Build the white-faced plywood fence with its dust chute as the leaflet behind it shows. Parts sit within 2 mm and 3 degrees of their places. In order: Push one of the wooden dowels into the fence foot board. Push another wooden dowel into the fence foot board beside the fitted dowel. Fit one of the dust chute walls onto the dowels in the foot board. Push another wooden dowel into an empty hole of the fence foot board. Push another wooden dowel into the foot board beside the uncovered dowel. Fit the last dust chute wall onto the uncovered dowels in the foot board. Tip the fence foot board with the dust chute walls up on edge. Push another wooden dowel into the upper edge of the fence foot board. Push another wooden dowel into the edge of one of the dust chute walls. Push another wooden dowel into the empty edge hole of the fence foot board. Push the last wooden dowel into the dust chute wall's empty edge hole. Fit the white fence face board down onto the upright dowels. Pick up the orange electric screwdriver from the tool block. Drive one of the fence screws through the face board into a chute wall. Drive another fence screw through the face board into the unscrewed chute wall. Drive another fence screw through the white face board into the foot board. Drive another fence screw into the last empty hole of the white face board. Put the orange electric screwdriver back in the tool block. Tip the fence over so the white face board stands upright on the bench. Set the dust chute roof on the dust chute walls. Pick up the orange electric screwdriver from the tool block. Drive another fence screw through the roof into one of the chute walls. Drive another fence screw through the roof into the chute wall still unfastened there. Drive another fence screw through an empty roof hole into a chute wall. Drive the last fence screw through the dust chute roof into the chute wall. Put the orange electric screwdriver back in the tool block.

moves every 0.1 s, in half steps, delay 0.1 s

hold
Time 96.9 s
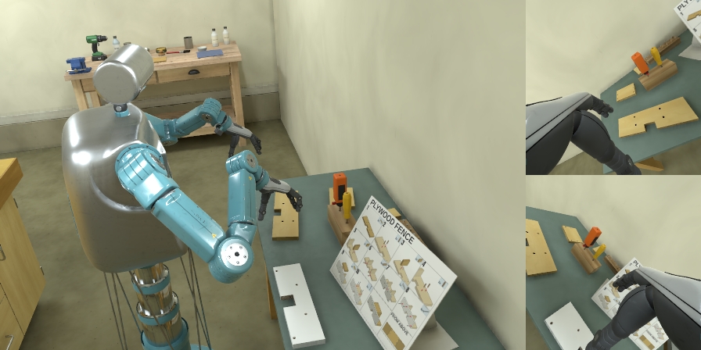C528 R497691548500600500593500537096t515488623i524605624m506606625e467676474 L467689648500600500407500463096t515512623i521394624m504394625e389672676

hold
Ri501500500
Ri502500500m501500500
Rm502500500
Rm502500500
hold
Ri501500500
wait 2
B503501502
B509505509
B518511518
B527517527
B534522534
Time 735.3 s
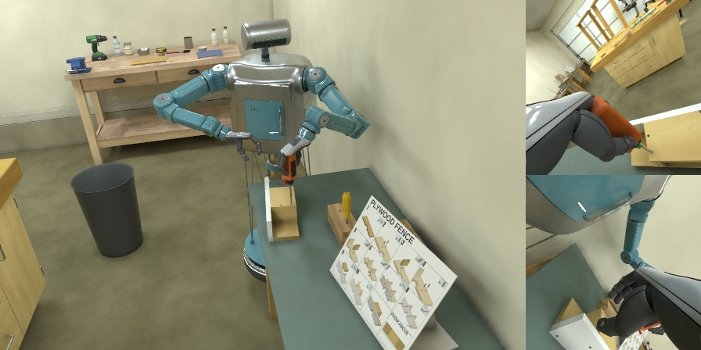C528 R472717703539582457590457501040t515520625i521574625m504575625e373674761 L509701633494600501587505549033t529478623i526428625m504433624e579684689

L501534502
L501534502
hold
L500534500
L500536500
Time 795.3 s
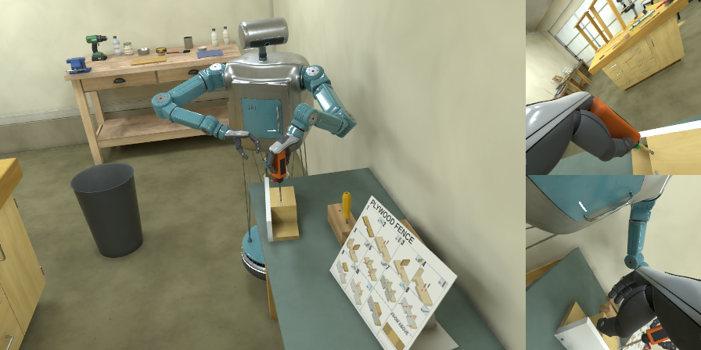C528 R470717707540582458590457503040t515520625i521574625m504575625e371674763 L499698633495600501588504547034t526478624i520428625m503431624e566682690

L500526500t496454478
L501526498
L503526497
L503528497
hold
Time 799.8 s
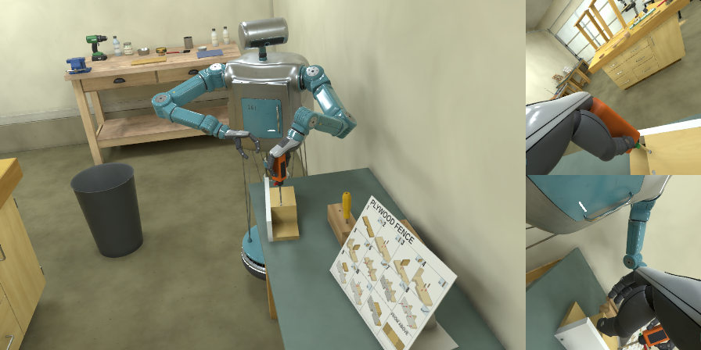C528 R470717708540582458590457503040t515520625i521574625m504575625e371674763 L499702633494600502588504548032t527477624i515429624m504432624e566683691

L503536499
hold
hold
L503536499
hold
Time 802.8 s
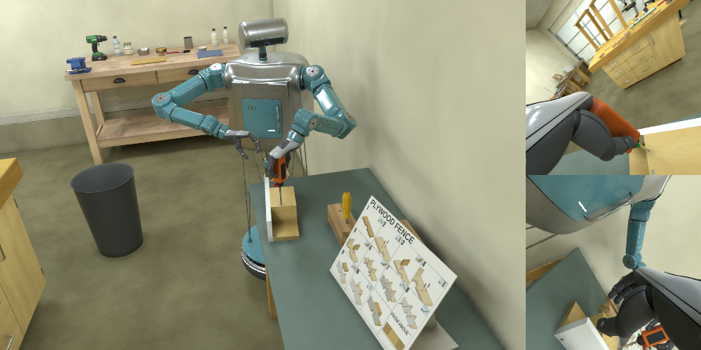C528 R470717708540582458590457503040t515520625i521574625m504575625e371674763 L499703633494600502587504548032t528477624i515429624m504433624e566684691

L502534501
hold
hold
hold
hold
hold
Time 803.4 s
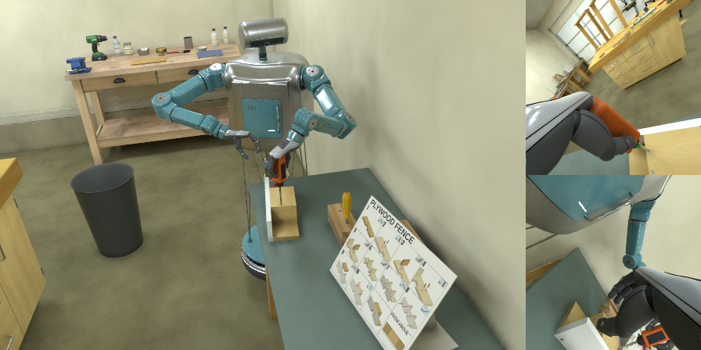C528 R470717708540582458590457503040t515520625i521574625m504575625e371674763 L499703633494600502587504549032t528477624i515429624m504433624e567684691

hold
L501520498t493460484i505527491m501510497
L497504497t492465487i505524493m501507497
L497494497t492469490i504521494m501506498
L498484499t492471491i501520494
L499478502t493473492i500519495m500506498
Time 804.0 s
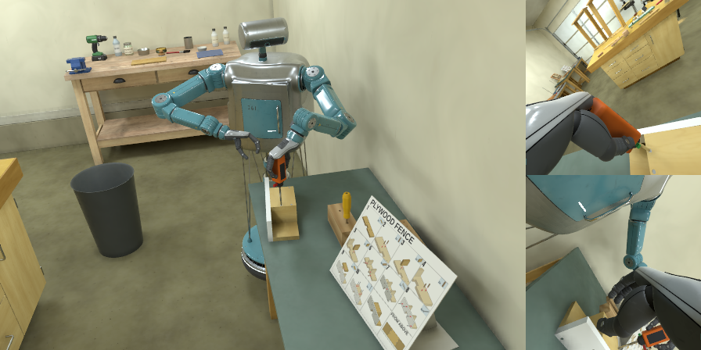C528 R470717707540582458590457503040t515520625i521574625m504575625e371674763 L499702632496600502588502548034t526478624i520428625m504431624e566683690

L500476500t497474492i500518495
L500482500t499475493i500517496
L500488500t500476493
Li500516496m501507498
Lt501476494
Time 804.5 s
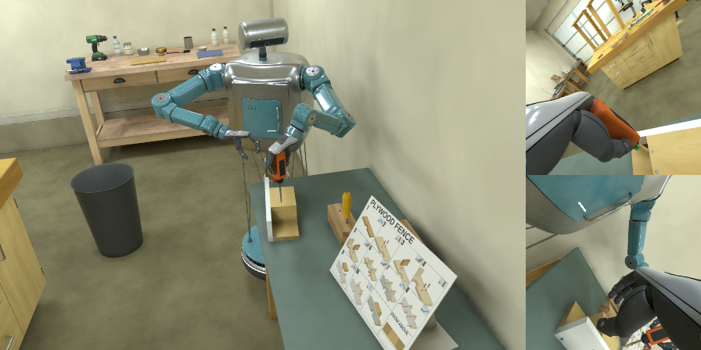C528 R470717707540582458590457503040t515520625i521574625m504575625e371674763 L499698633496600502588502547035t523479624i519428625m504430625e565681690

hold
Lt501477494
Lt501477494
Lt501477494m500506498
Lt501477494
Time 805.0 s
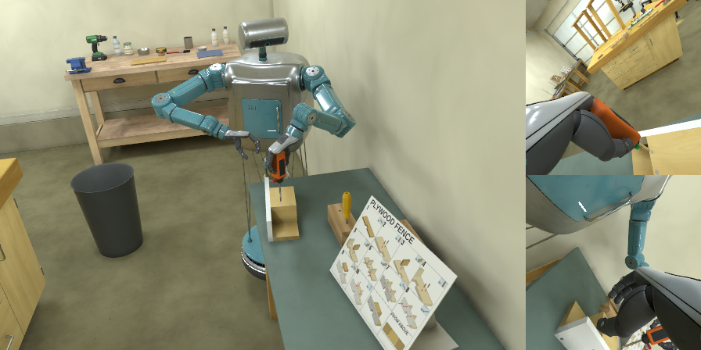C528 R470717707540582458590457503040t515520625i521574625m504575625e371674763 L499698633496600502588503547035t524479624i519428625m504430625e565681690

hold
Lt502477494
B502502498
B507509494
B511516491
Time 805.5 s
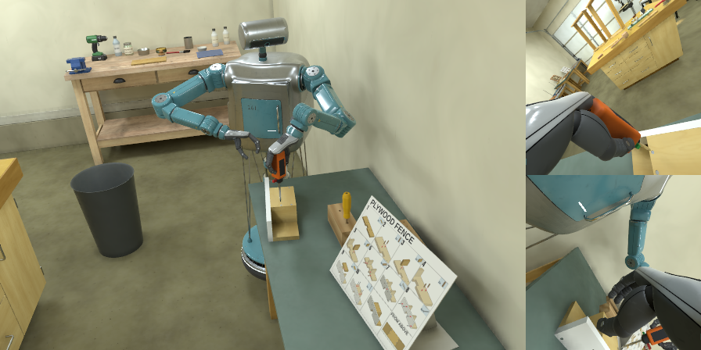C528 R470717707540582458590457503040t515520625i521574625m504575625e371674763 L499698632496600502589503546035t526479624i519428625m504430625e565681689

Lt502478494 B510515493
hold
hold
hold
hold
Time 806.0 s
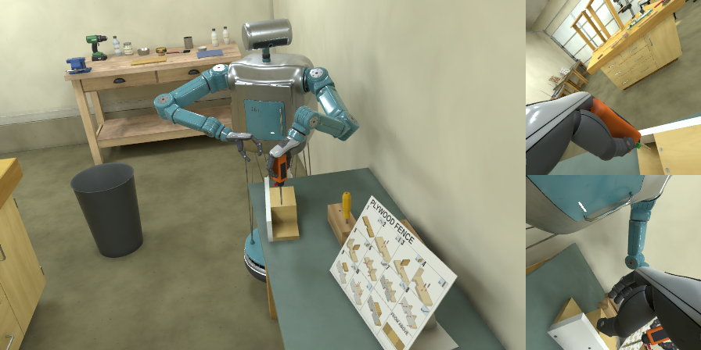C528 R472717702539582458590457502040t515520625i521574625m504575625e374674760 L499698627496600502589502545035t527479624i519428625m504430624e567681682

hold
hold
hold
hold
hold
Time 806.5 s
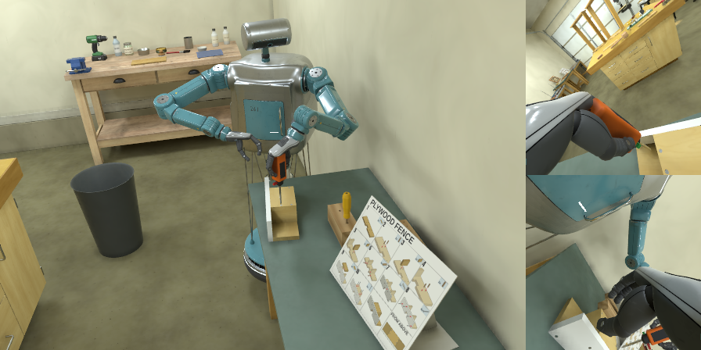C528 R472717702539582458590457502040t515520625i521574625m504575625e374674760 L499698627496600502589502545035t527479624i519428625m504430624e566681683

L528494496498506501500
L560490495496512501500
L588492492496518501500
L602494492498524499500
L608498494500530500500
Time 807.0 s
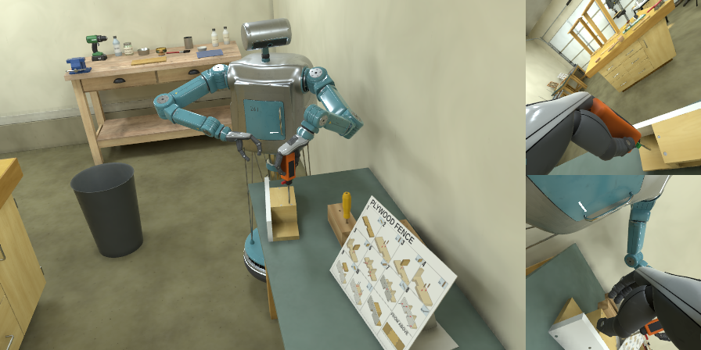C528 R472717702539582458590457502040t515520625i521574625m504575625e374674760 L510697626496600500593504538035t527479624i519428625m504430624e573680684

L609502497502532499500
L609506497504534499500
L609508496502534499500
L606510500503530497500
L595510503501526496500
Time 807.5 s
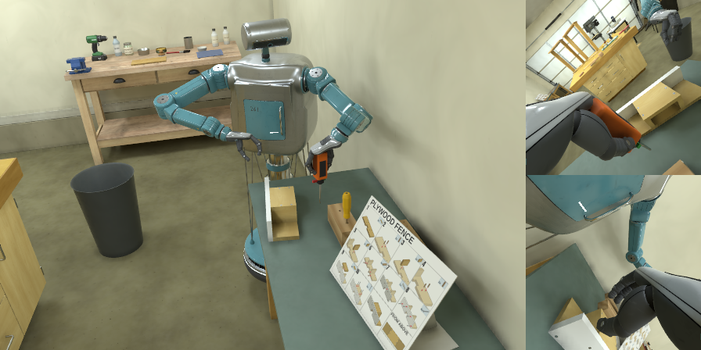C528 R472717702539582458590457502040t515520625i521574625m504575625e374674760 L539698625496600502599504509035t527479624i519428625m504430624e582675686

L564514502501518498500
L531522501
L511522499501502498500
L506514500501502498500
hold
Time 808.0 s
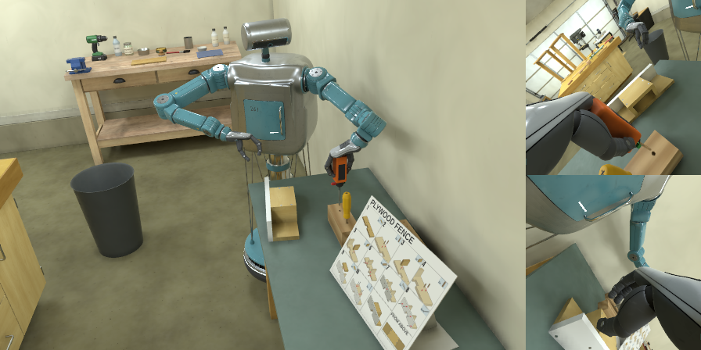C528 R472717702539582458590457501040t515520625i521574625m504575625e374674760 L554703625497600504600503496035t527479624i519428625m504430624e583673686

L500500500
hold
hold
hold
L498506501498506499500
L496516501496510499500
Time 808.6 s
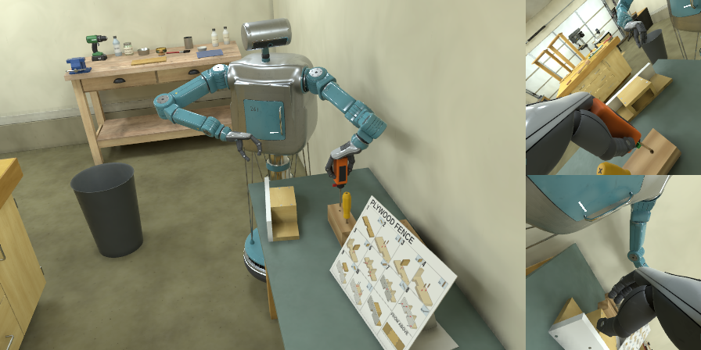C528 R472717702539582458590457502040t515520625i521574625m504575625e374674760 L555704625497600503600503495035t527479624i519428625m504430624e583673686

L496520499
L500518500
L502522501
L502528501
L500538500
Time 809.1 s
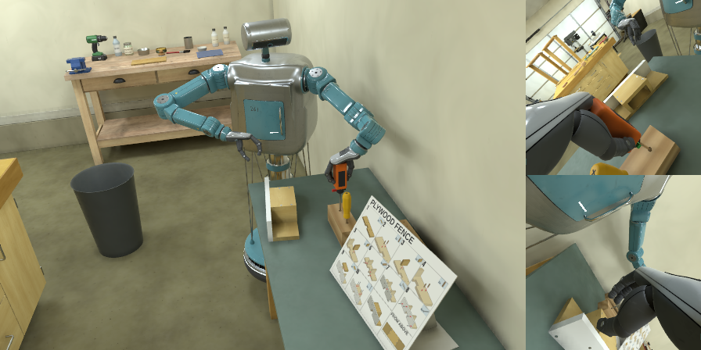C528 R472717702539582458590457502040t515520625i521574625m504575625e374674760 L554710625498600502600502491035t527479624i519428625m504430624e582675686

L500544500
L500542500
L499536502
L498528499
L500520500
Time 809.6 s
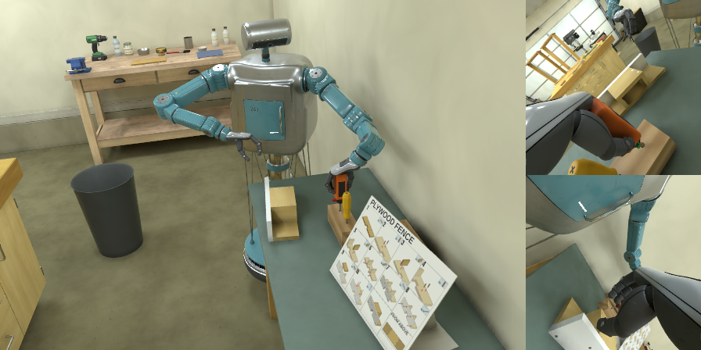C528 R472717702539582458590457502040t515520625i521574625m504575625e374674760 L554721625498600502600502491035t527479624i519428625m504430624e581679687

L500510500
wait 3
L500500500t501489497i500508498m500503499
Lt500501500i500501500m500501500
L499498502i500499500m500499500
Lt500501500i500498500m500498500
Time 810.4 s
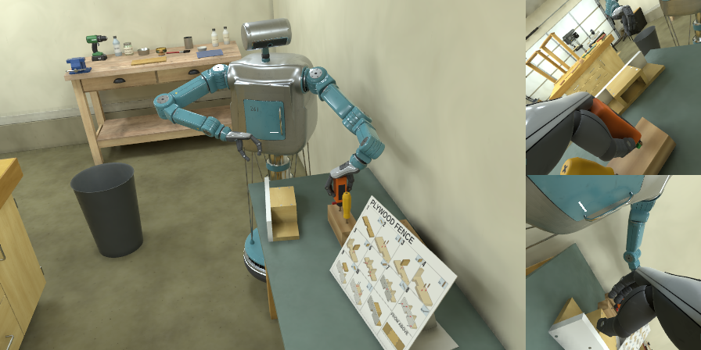C528 R472717702539582458590457502040t515520625i521574625m504575625e374674760 L554724625498600502600502491037t527481624i519427625m504430625e581680687

Lt500501500i500498500m500497500
Lt500502500i500497500m500497500
Lt495508500i500491500m500491500
Lt491513500i501486500m500488500
Lt488513499i502487499
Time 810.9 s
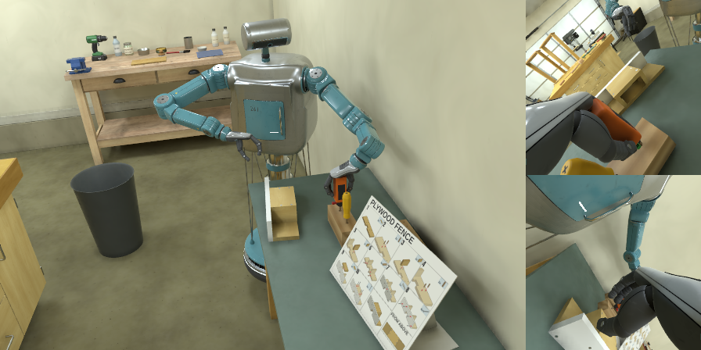C528 R472717702539582458590457502040t515520625i521574625m504575625e374674760 L554723625498600502600502491050t525486624i520420625m504423625e581680688

Lt492506500i501495500
Lt496500500i501502500
Lt499497500
Lt500497500i500503500
hold
hold
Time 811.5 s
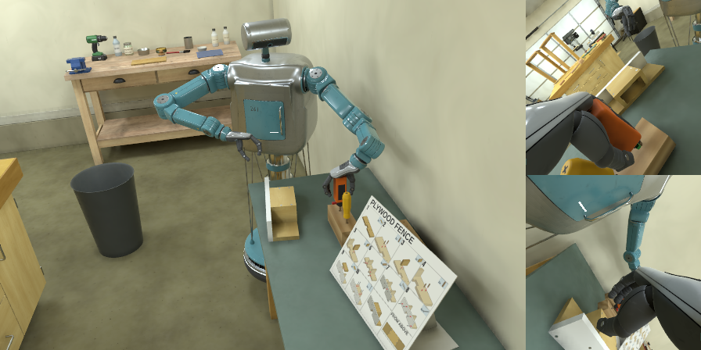C528 R472717702539582458590457502040t515520625i521574625m504575625e374674760 L554723625498600502600502491063t515492624i521414625m504415625e581680688

L500482500
L500458500
L500434500
L500420500
L501410502
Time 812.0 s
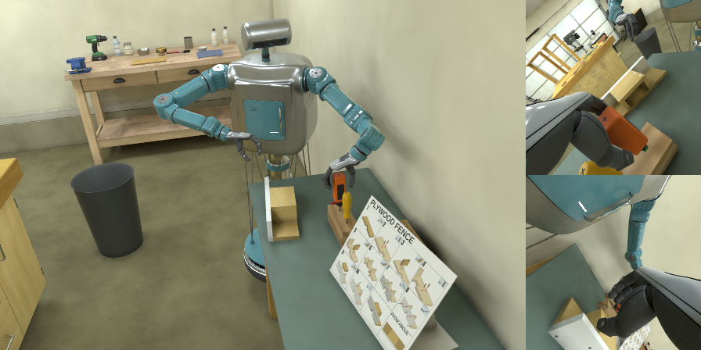C528 R472717702539582458590457502040t515520625i521574625m504575625e374674760 L554713625498600502600502491062t515492624i521414625m504415625e582677687

L504410507
L511418526e529472508
L518428545e553476524
L520446547e554482528
L514460539e541486524
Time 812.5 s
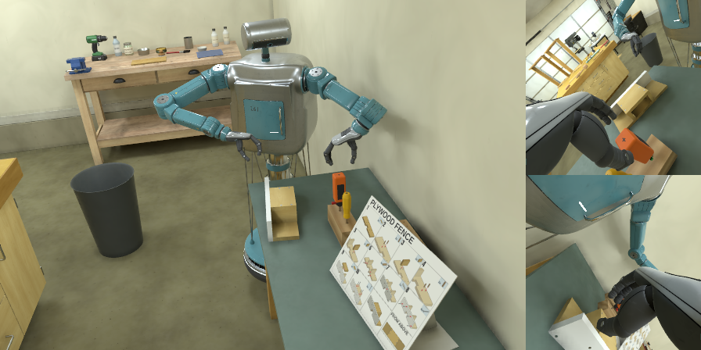C528 R472717702539582458590457502040t515520625i521574625m504575625e374674760 L557692631498600502600502491062t515492624i521414625m504415625e588669688

L509474526e527488516
L506484516e518490511
L504492507e509492505
hold
hold
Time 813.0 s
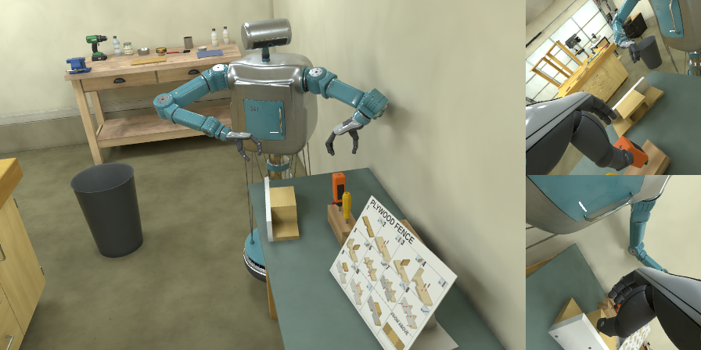C528 R472717702539582458590457502040t515520625i521574625m504575625e374674760 L559686636498600502600502491062t515492624i521414625m504415625e595666693

hold
hold
hold
hold
hold
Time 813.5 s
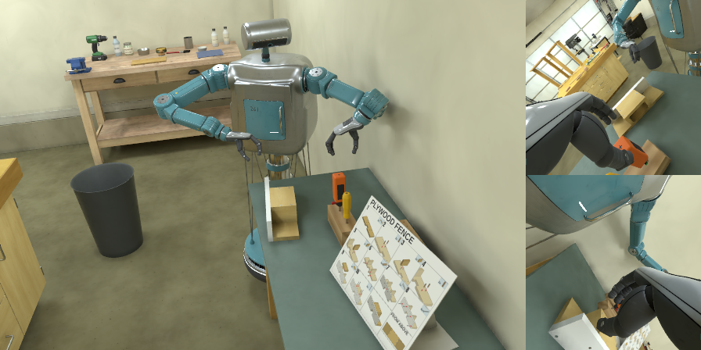C528 R472717702539582458590457502040t515520625i521574625m504575625e374674760 L559687636498600502600502491062t515492624i521414625m504415625e595666693

hold
hold
hold
hold
hold
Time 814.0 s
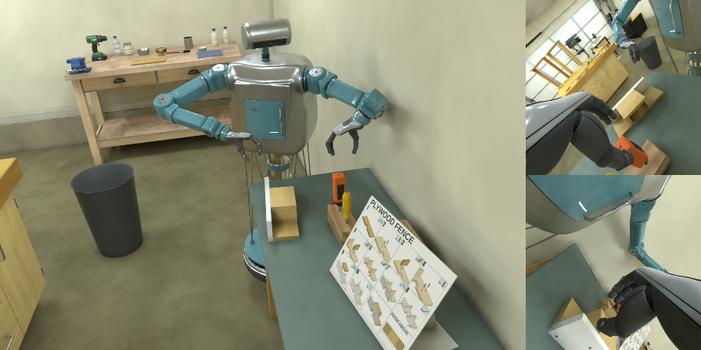C528 R472717702539582458590457502040t515520625i521574625m504575625e374674760 L559687636498600502600502491062t515492624i521414625m504415625e595666693

done
